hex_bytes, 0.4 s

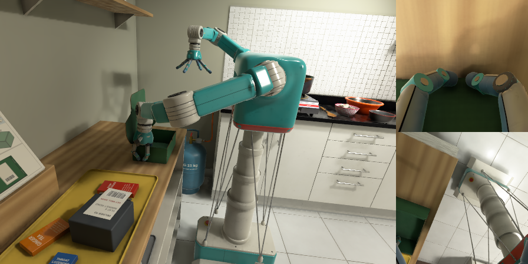R -16 162 1284, 0 100 0, 90 0 -44, 126, tips 0 -105 99, 102 0 102, 0 104 100, -104 0 101. L -211 478 857, -9 100 -2, -75 -8 -66, 16, tips 0 15 123, 16 0 124, 0 -14 123, -15 0 123. Base. Camera 1303, 3 37 93, 100 -7 0

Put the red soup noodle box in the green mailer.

800800800800800800000800800800800800800800800800800800800800800800800800800ACA80088481188880080C80076180A77880080B800800800
